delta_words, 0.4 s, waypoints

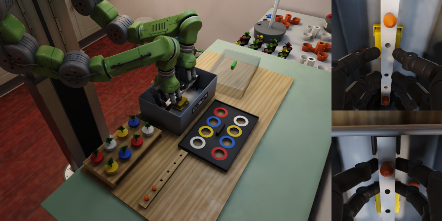R -16 686 720, 0 100 0, -82 0 57, 15, tips 18 -15 146, 18 16 147, -18 16 146, -18 -15 146. L 40 655 803, -12 98 -17, 82 0 -57, 15, tips 18 14 147, 18 -16 147, -18 -14 147, -18 15 147. Base. Camera 774, -2 71 71, 100 3 0

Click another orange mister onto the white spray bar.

R right 0 close 14t500516493i500478490m500478491r500522489 L down 1 close 15t501492500i500509500m500509500r500492500 B500500500
